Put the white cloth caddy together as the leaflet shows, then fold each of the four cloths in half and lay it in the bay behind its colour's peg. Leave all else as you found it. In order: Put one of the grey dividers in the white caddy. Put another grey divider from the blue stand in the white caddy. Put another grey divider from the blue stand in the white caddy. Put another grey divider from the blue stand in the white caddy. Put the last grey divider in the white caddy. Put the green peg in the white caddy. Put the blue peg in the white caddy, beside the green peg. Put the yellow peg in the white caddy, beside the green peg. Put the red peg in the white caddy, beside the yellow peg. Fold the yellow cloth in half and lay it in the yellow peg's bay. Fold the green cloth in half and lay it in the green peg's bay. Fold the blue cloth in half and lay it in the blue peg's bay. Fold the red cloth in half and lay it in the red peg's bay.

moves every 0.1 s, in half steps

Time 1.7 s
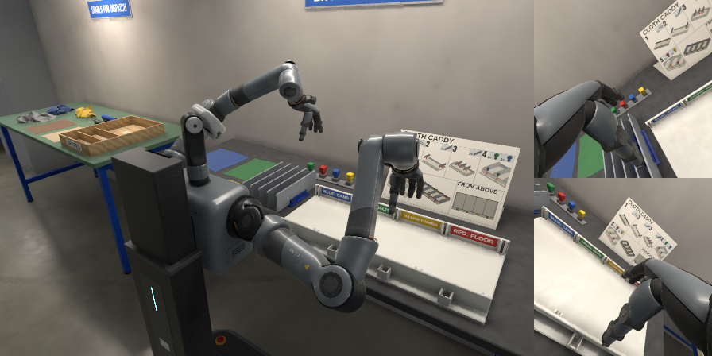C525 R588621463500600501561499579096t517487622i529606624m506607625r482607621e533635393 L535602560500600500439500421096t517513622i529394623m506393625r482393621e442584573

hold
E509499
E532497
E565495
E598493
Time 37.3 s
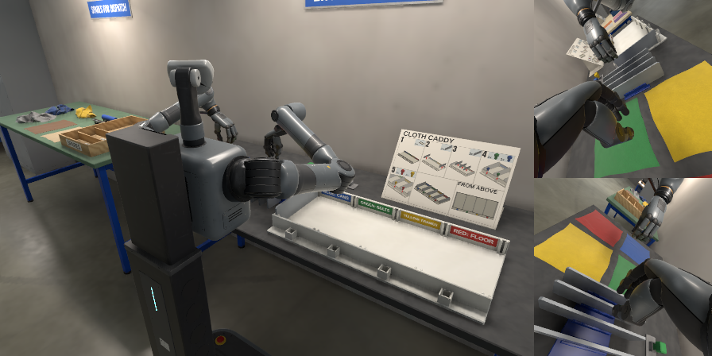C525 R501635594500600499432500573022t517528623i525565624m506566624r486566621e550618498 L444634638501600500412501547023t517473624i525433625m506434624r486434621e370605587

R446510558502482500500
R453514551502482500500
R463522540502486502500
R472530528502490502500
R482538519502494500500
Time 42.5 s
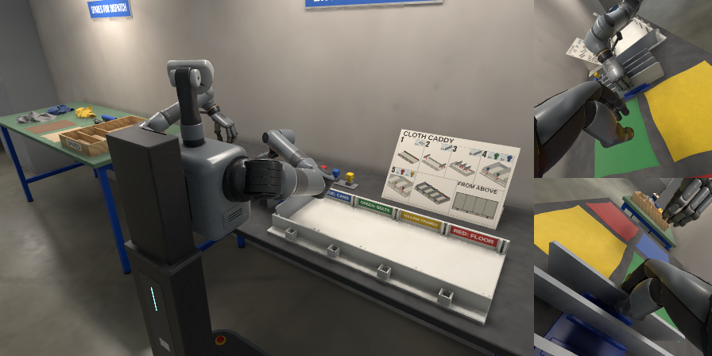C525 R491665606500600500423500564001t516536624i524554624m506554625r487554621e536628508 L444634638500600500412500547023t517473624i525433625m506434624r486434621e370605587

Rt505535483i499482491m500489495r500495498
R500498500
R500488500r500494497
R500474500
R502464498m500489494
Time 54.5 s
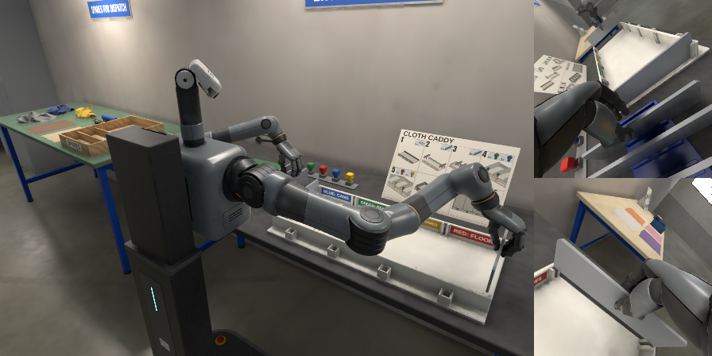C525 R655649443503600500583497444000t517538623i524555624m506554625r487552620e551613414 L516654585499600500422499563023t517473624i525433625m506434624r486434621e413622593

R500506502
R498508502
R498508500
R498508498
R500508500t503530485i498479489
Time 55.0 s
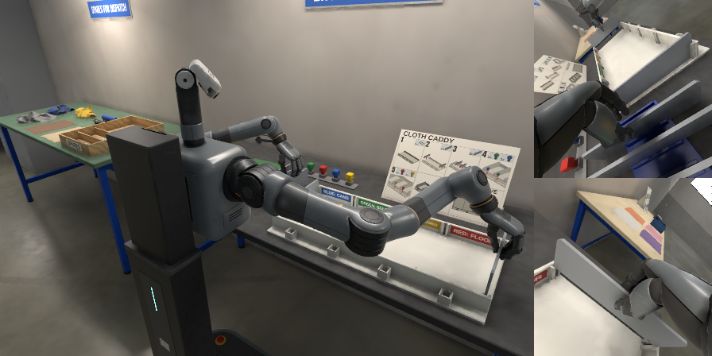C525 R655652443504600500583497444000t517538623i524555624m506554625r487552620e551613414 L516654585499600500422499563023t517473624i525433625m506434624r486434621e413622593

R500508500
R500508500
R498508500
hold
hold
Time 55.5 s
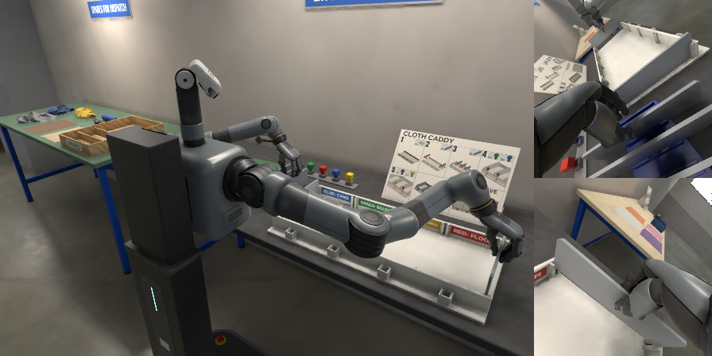C525 R655654443504600500583497444000t517538623i524554624m506553624r487552620e551614414 L516654585499600500422499563023t517473624i525433625m506434624r486434621e413622593

hold
R500500502
R500504500
R500508500
R498508500
R498508500
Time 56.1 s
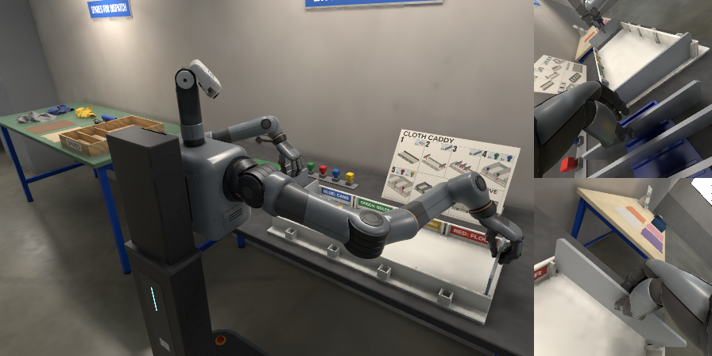C525 R655655443504600500583497444000t517538623i524554624m506553624r487552620e551615414 L516654585499600500422499563023t517473624i525433625m506434624r486434621e413622593

R498508500
R500510500
R500510502
R500508502
R498508500
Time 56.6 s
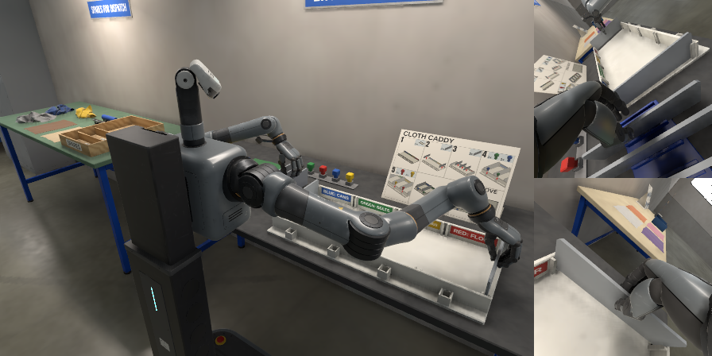C525 R655658443504600500583497444000t517538623i524554624m506553624r487552620e550616414 L516654585499600500422499563023t517473624i525433625m506434624r486434621e413622593

R498510500
R498510500
R500510502
R500510502
R498508502
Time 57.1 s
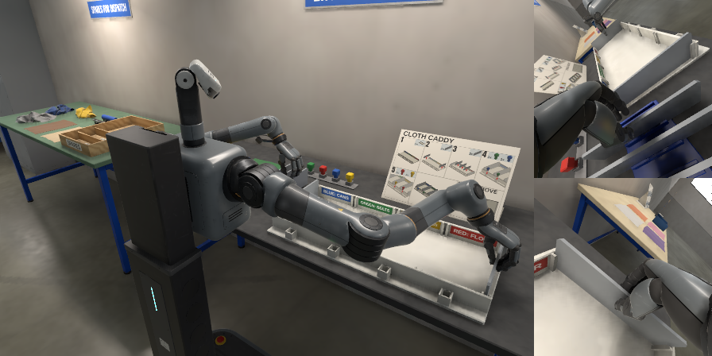C525 R655662443504600500583497444000t517538623i524554624m506553624r487552620e550618415 L516654585499600500422499563023t517473624i525433625m506434624r486434621e413622593

R498508500
R498508500
R498506502
R498508502
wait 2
Rt502522491i499485493m500493496r500497499
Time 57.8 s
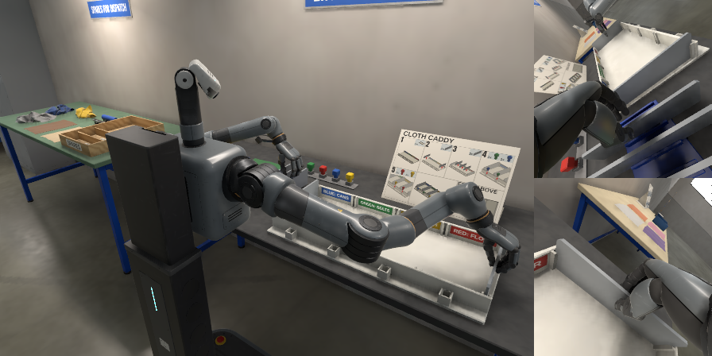C525 R655663443504600500583496444000t517538623i524555624m506553624r487552620e550619415 L516654585499600500422499563023t517473624i525433625m506434624r486434621e413622593

R498504502t500506498i500495498m500498499r500499500 L500504500
R498502502t500499500i500501500m500501500r500501500 L500508500500502498500
Rt500499500i500501500m500501500r500501500 L502510500
Rt500498500i500501500m500502500r500502500 L502510500e500496502
Rt500498500i500502500m500502500r500502500 L500510498
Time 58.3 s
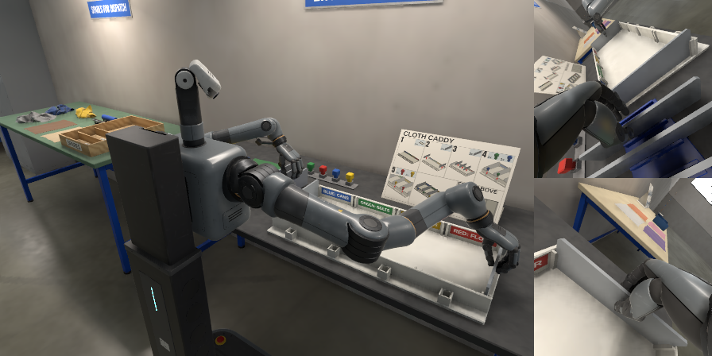C525 R654663443504600500583497444005t517535623i524558625m506556625r487554621e550619415 L516657585500600500423500563023t517473624i525433625m506434624r486434621e413623593

R500502500t500494500i501505500m500507500r500505500 L500510498
Rt500492500i501510499m500511499r499512500 L500512500
R500496500i501508500m500508500r499509500 L500512500
R500492500i500504500r499506500 L500510500
R500488500t500499500r500502500 L500510500
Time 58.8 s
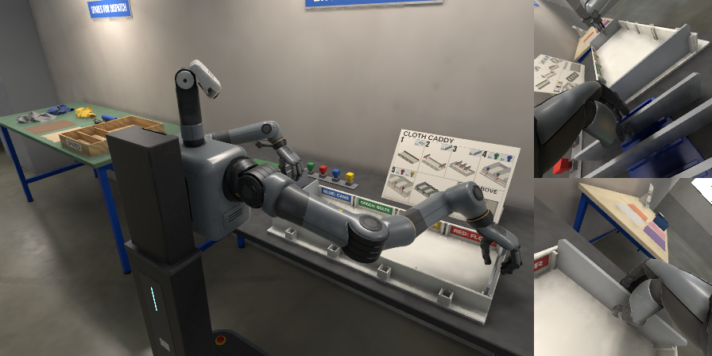C525 R655662443504600500583497444023t517528623i525567624m506566625r486565621e550618415 L516660585500600500423500563023t517473624i525433625m506434624r486434621e412624593

R500488500i500499500 L500510500
R500488500 L500510498
R500488500 L498510498
R500488500 L498510500
R500488500 L500510500
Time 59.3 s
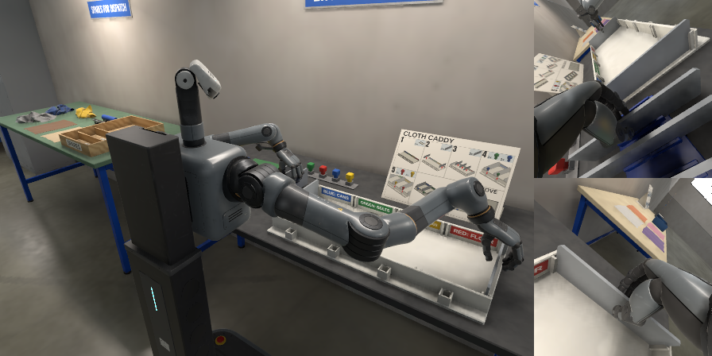C525 R655659443504600500583497444022t516527623i525566624m506566625r486566621e550617415 L516662584500600500423500563023t517473624i525433625m506434624r486434621e412625592

R500488500 L500510500
R500490500 L500508500
R498490500 L500508500
R498490500
hold
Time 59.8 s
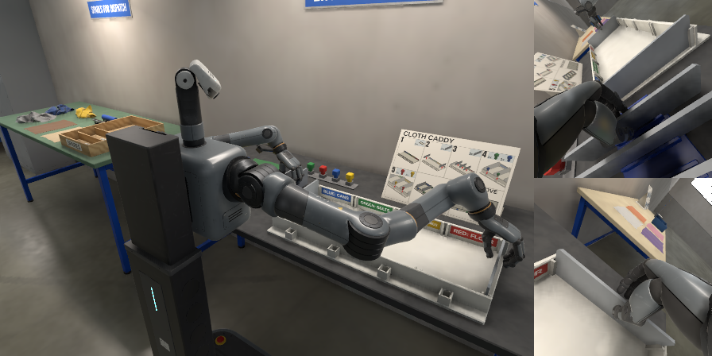C525 R654656443504600500583497444022t516527623i525566624m506566625r486566621e550616414 L516664584500600500423500563023t517473624i525433625m506434624r486434621e412626592

L500500500
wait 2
R500484500e502486498 Lt500495500i499506500m500505500r500505500
R500466500 L498500500
R500452500 Lt500495500i499507500m500505500r500506500
R498446502 L496500501t500495500i499507500m500505500r500506500
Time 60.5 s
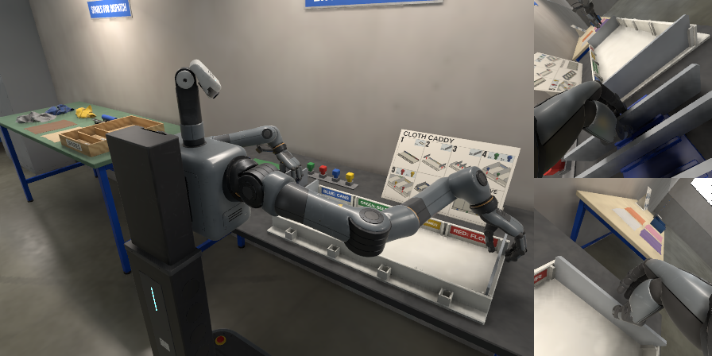C525 R654650443504600500583497444022t516527623i525566624m506566625r486566621e551613414 L516665584500600500423500563013t517468624i525439625m506439624r486439621e412626592

R497442506500498502500 Lt500495500i499507499m500505500r500506500
R492448511500496502500 Lt500495500i499507499m500505500r501506500
R484456520498492502500 Lt500495500m500505500r501506500
R477466528500486502500 Lt500500499i500501500m500505500
R473474538499484504500 L500500500t500491497i500504498m500501499r500502499
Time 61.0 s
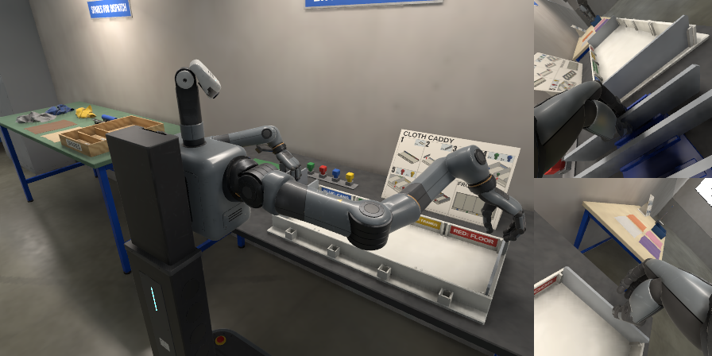C525 R651637448503600500586498450022t516527623i525566624m506566625r486566621e551609413 L516664584500600500423500563003t517466624i524446625m506446625r487447622e412626592

R470480541499482504500 Lt502477491i499511495m500503497r500504498
R473484538499484504500 Lt504466485i499517492m500506496r500505498
R477490526499488504500e499492496 Lt505465483i498519491m500508496r500506497
R487494514 Lm500509496
Li498520491
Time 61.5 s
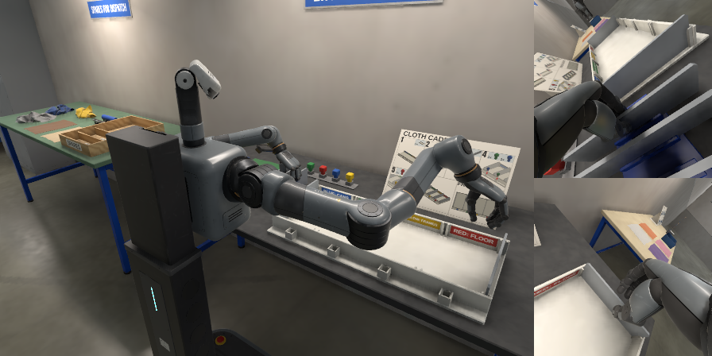C525 R645633456500600499592500461022t516527623i525566624m506566625r486566621e550607412 L516665584500600500423500564000t516462623i524446625m506446624r487446621e412626592

Lt505467483
hold
R500498500 L500498500
L500488500
L500476500
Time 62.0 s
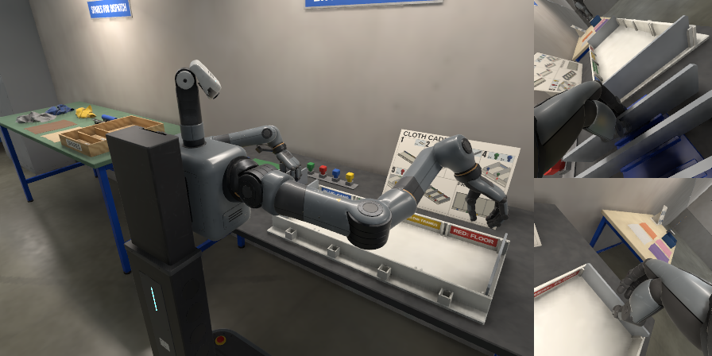C525 R645633456500600499592500461022t516527623i525566624m506566625r486566621e551607412 L516664584500600500423500564000t516462623i524446625m506446624r487446621e412625592

L498464500
L498454500
L500444500
L500438500
L500436500
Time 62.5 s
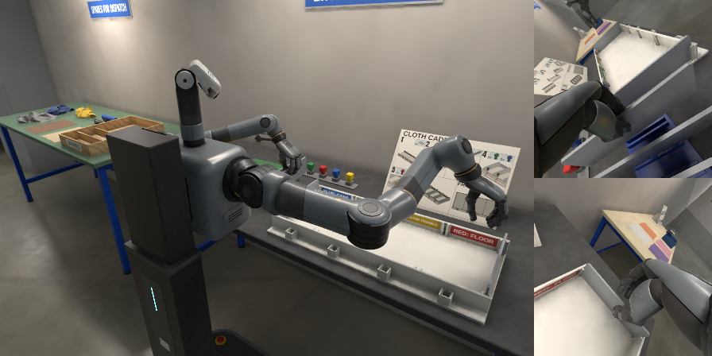C525 R645633456500600499592500461022t516527623i525566624m506566625r486566621e551607412 L516651584500600500423500563000t517462623i524446625m506446624r487447621e413621594

L500436498
L506446489t506468484i498521489r500505498
L514456480
L522474465498502500500
L531488453
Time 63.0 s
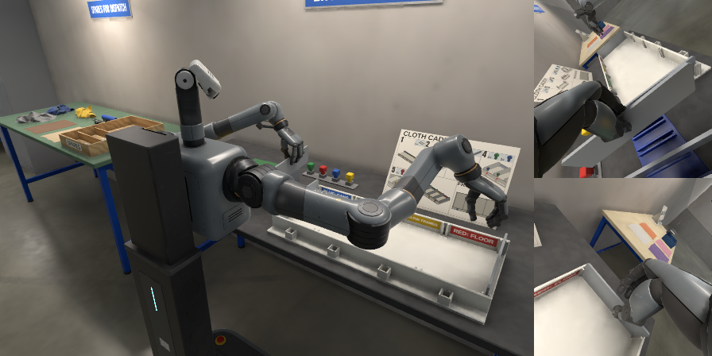C525 R645633456500600499592500461022t516527623i525566624m506566625r486566621e551607412 L519638580500600500423500564000t517462623i524446625m506446624r487447621e417616594

L536498448500502500500
L536498448e534494494
L536500446498502498500e536494492
L536498446
L536500446500502500500
